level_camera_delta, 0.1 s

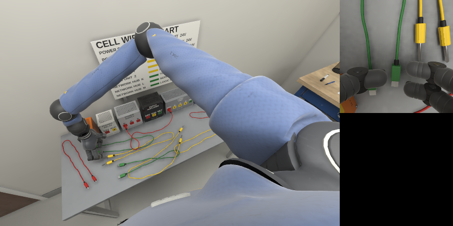R -407 792 347, 0 100 -1, 14 -1 -99, 22, tips 0 -23 159, 15 21 160, -15 21 160. Base. Head -26 52. Camera 827, 0 79 62, 100 0 0

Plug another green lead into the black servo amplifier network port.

R501520501500497500500t500500500i500500500m500500500 B500500500 E500500
